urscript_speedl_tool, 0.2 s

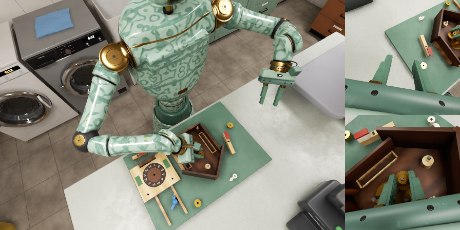R 67 750 211, 64 77 1, 2 0 -100, 24. L 335 604 368, -14 77 -62, -98 0 22, 40. Base. Camera 808, -6 88 47, 100 7 0

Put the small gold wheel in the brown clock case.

speedl(in_tool([0.000, 0.000, 0.000, 0.00, 0.00, 0.00]), a=5) # right
rq_move(188) # right
speedl(in_tool([0.000, 0.000, 0.000, 0.00, 0.00, 0.00]), a=5) # left
rq_move(162) # left
set_base([0.000, 0.000, 0.00])
